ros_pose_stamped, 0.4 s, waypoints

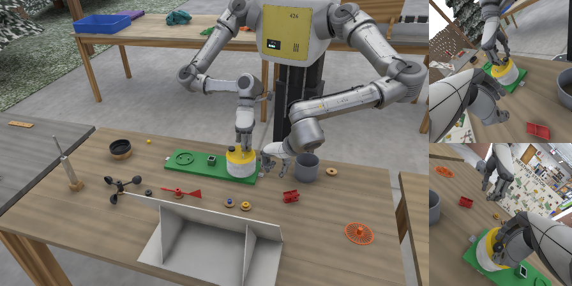R 533 55 120, 1 -1 -100, 93 37 0, 30, tips 15 27 135, 26 73 135, 7 73 135, -11 43 70. L 627 217 131, -1 -1 -100, 12 99 -1, 33, tips 15 -26 134, 26 -75 135, 7 -75 136, -11 -44 71. Base. Camera 1369 545 847, -64 -50 -59, -57 82 -7
right_pose: {position: {x: 0.5331, y: 0.0549, z: 0.1204}, orientation: {x: 0.563, y: 0.827, z: -0.003, w: 0.005}}
right_gripper: {position: 0.0295}
right_thumb: {thumb_x: 0.0147, thumb_y: 0.0273, thumb_z: 0.1347}
right_index: {index_x: 0.0258, index_y: 0.0727, index_z: 0.1353}
right_middle: {middle_x: 0.0070, middle_y: 0.0734, middle_z: 0.1353}
right_ring: {ring_x: -0.0111, ring_y: 0.0433, ring_z: 0.0701}
left_pose: {position: {x: 0.6265, y: 0.2175, z: 0.1311}, orientation: {x: -0.058, y: -0.998, z: 0.003, w: 0.005}}
left_gripper: {position: 0.0327}
left_thumb: {thumb_x: 0.0145, thumb_y: -0.0261, thumb_z: 0.1344}
left_index: {index_x: 0.0260, index_y: -0.0751, index_z: 0.1354}
left_middle: {middle_x: 0.0069, middle_y: -0.0749, middle_z: 0.1355}
left_ring: {ring_x: -0.0106, ring_y: -0.0435, ring_z: 0.0714}
base: {forward: 0.0000, left: 0.0000, turn_left: 0.000}

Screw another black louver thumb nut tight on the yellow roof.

right_pose: {position: {x: 0.5332, y: 0.0528, z: 0.1194}, orientation: {x: 0.145, y: 0.989, z: 0.000, w: -0.001}}
right_gripper: {position: 0.0275}
right_thumb: {thumb_x: 0.0147, thumb_y: 0.0296, thumb_z: 0.1337}
right_index: {index_x: 0.0260, index_y: 0.0725, index_z: 0.1353}
right_middle: {middle_x: 0.0071, middle_y: 0.0728, middle_z: 0.1353}
right_ring: {ring_x: -0.0111, ring_y: 0.0435, ring_z: 0.0717}
left_pose: {position: {x: 0.6268, y: 0.2169, z: 0.1310}, orientation: {x: -0.063, y: -0.998, z: 0.002, w: 0.004}}
left_gripper: {position: 0.0336}
left_thumb: {thumb_x: 0.0146, thumb_y: -0.0257, thumb_z: 0.1336}
left_index: {index_x: 0.0260, index_y: -0.0752, index_z: 0.1355}
left_middle: {middle_x: 0.0067, middle_y: -0.0751, middle_z: 0.1355}
left_ring: {ring_x: -0.0106, ring_y: -0.0435, ring_z: 0.0715}
base: {forward: -0.0001, left: 0.0007, turn_left: 0.000}
